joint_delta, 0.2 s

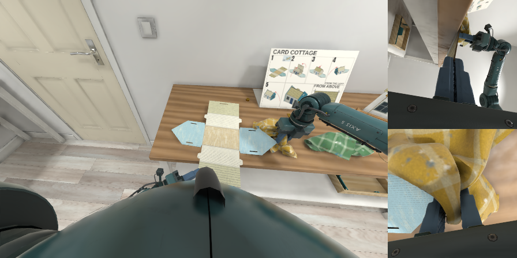R joints 60 57 -71 88 -106 82 30, 485 -349 37, 2 1 -100, -1 -100 -1, 18. L joints -8 34 -47 103 -11 19 -63, 328 8 1, 54 -84 -1, 1 0 100, 1. Torso joints 420. Base. Head 4 49. Camera 106 6 525, 65 5 -76, 8 -100 0

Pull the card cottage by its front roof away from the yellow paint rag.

R497502504481520495471503 L513491490497498491504499 B500500500
